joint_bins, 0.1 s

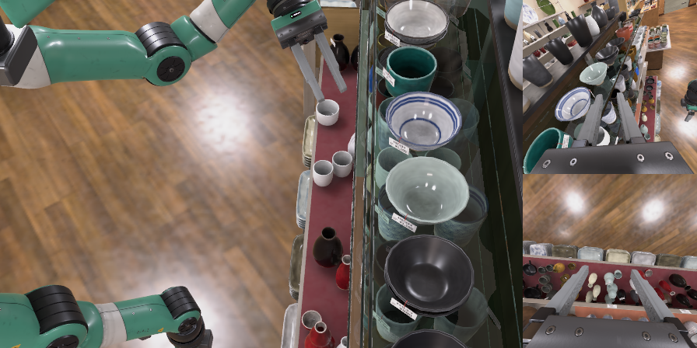R joints -39 30 25 0 -55 39, 274 25 982, 0 0 -100, 0 100 0, 80. L joints 36 57 67 -109 108 -77, 507 295 1492, 46 -77 -43, -88 -38 -26, 26. Torso joints 637. Base. Camera 525 -403 2184, -12 60 -79, 99 12 -6

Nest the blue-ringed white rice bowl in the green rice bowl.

128 128 128 128 128 128 255 120 139 123 105 130 113 83 128 128 128 128
